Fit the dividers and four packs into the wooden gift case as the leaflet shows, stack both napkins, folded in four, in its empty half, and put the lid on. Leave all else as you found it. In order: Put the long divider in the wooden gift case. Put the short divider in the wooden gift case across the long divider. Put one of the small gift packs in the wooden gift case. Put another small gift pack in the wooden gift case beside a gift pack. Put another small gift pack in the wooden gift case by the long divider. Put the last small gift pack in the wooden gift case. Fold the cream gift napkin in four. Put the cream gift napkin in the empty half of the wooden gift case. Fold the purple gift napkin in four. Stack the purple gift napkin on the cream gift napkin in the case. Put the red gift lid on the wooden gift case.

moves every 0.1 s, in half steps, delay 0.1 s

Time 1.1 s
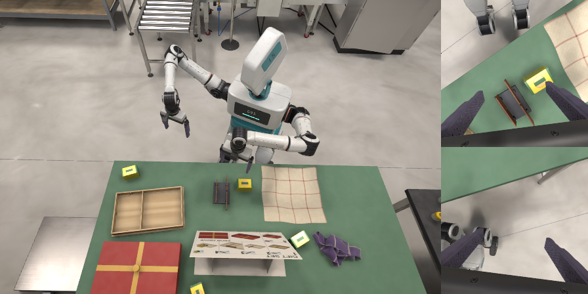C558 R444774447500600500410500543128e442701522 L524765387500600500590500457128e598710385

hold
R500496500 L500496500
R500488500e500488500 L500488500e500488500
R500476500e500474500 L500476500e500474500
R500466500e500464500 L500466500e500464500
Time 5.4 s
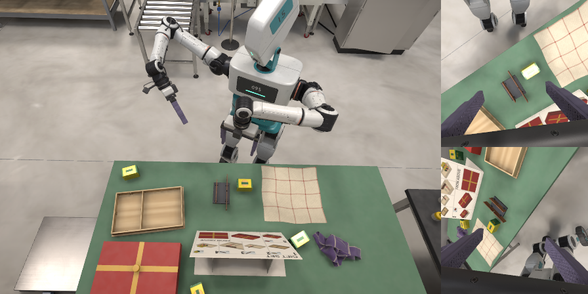C558 R460727431544578456477558579128e438673536 L524721387500600500590500457128e598666385

R523446436492552422500e486564514
R517442434496550414500e486564506 L500500500
R509440432502548408500e484564496
R503440432506544402500e484564492
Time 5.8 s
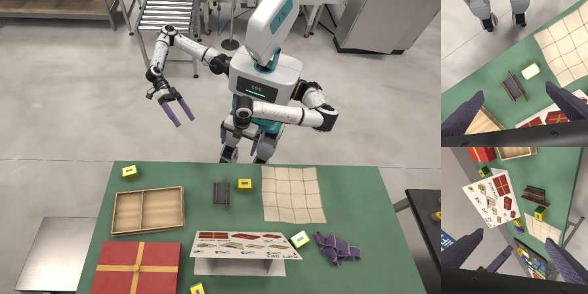C558 R465716417557543430545555571128e435686539 L524721387500600500590500457128e598666385

R497448432512540398500e482564482
R493460430518534394500
R497472428524528390500e481560460
R504490426530522391500e483552450 Le500496502
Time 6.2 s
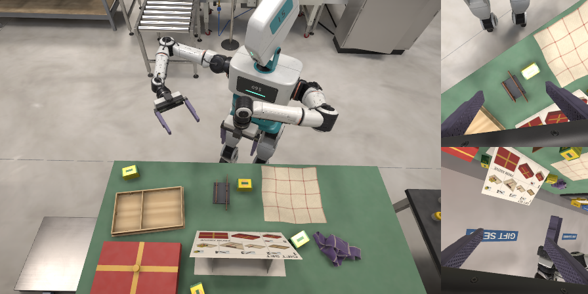C558 R465704402552506415585494552128e431700534 L524721387500600500590500457128e598666385

R514508426536516393500e483542440
R528528425546512391500e483532432
R543550429554510397500
R553568435562510399500
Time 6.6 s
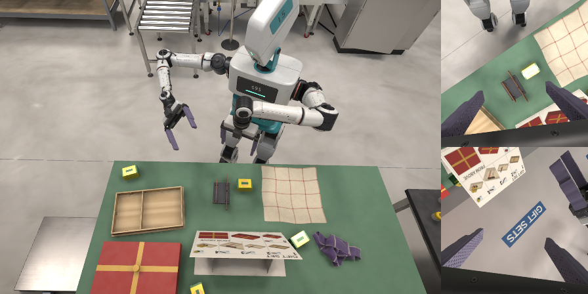C558 R468706385539494408552419527128e428710521 L524721387500600500590500457128e598665385

R557580445568512401500e494506422
R559588457572514407500e496488424
R559594473576518416500e500478424
R552596487576524424500e501476432
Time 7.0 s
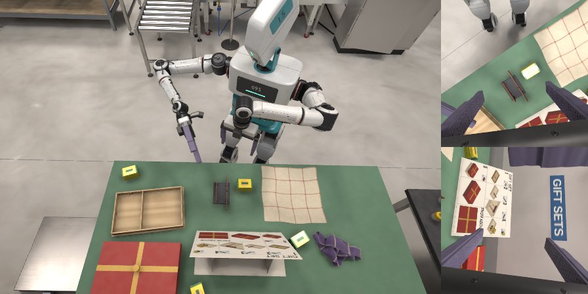C558 R481723373533515407481404478128e426711504 L524721387500600500590500457128e598665385

R542586499571530431500e505470436
R530576507569536439500e507470442
R524570516567540445500e509466446
R522564524563542451500e509466452
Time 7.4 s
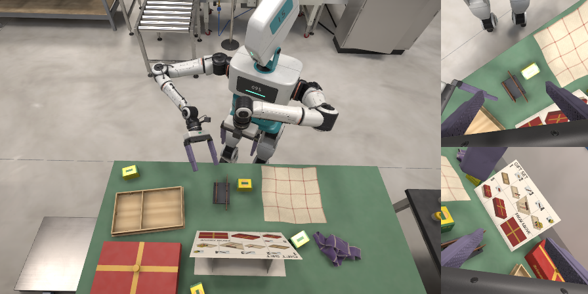C558 R490742372530547417430452447128e427706489 L524721387500600500590500457128e598665385

R515560532561544457500e513466456 Le502500500
R513554540559546465500e513462460
R511548546557548471500e517462458
R507542550554548477500e519462460
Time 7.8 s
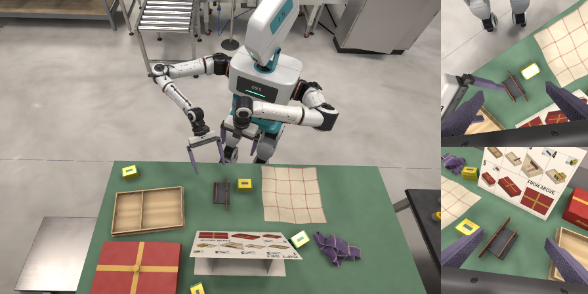C558 R494756379525573436406502465128e430698480 L524721387500600500590500457128e598665385

R501536554550546485500e519464464
R499530556546546489500e517464472
R497522556542546493500e519466472
R493516554538542497500e518466476
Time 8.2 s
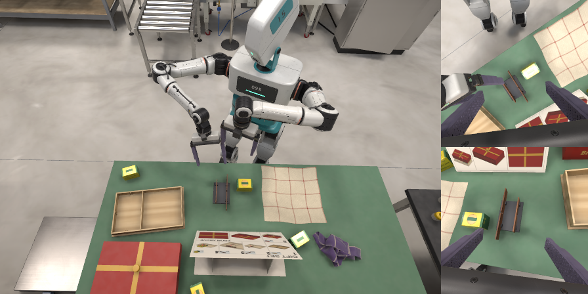C558 R495764391518590460403522507128e433690473 L524721387500600500590500457128e598665385

R491510552534540501500e518468478
R491506548532538503500e518470480
R491502544528534505500e516476482
R491500540524530504500e514478486
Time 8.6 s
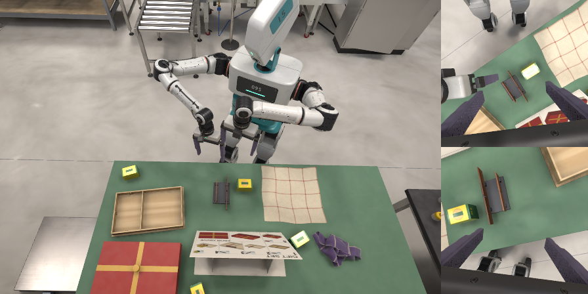C558 R493767402509598481411516542128e437683468 L524721387500600500590500457128e598665385

R491498534518526504500e512480490
R491498528516522506500e510484492
R494498522512516506500e510488492
R496498516510512504500e506492494
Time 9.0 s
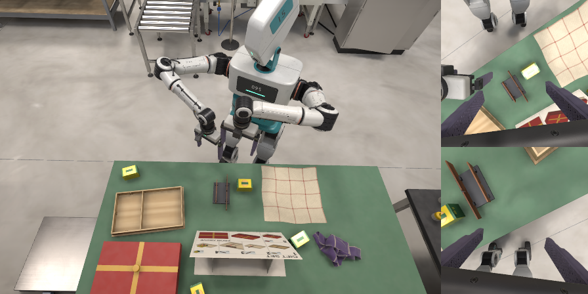C558 R491766410502600495421505562128e440679466 L524721387500600500590500457128e598665385

R498498512506508502500e504494496
hold
hold
R500500500
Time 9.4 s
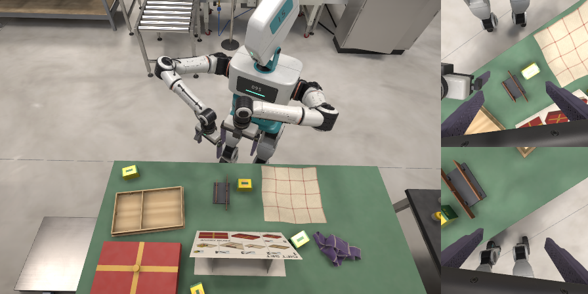C558 R490766413500600500426500567128e441677465 L524721387500600500590500457128e598665385

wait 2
R500500500500500500472 L518508496500492500500
R500500500500500500460 L540518493500482500500
R500498498502500500460 L566528487500470500500
R500498498502500500460 L586536482500460500500
